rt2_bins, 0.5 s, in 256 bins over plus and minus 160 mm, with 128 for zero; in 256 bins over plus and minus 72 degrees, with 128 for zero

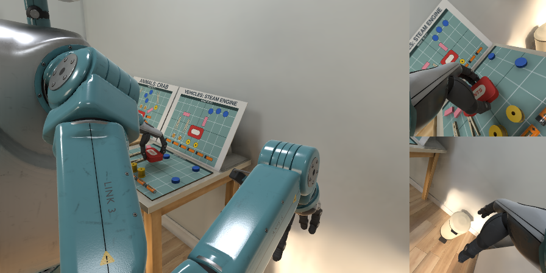R 351 -444 884, 0 0 -100, 100 0 0, 96, tips 15 -12 123, 21 106 124, 4 106 125. L 465 196 810, 0 0 -100, -98 18 0, 50, tips 15 -14 124, 23 -79 125, 6 -79 125. Base. Camera -80 -613 1242, 67 66 -34, 71 -70 4

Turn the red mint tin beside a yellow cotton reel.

0 128 128 128 128 128 128 0 128 128 128 128 128 128 128 128 128 123 131 122 128 128 144 161 128 128 128 128 128 128 128 128 128 128 128 128
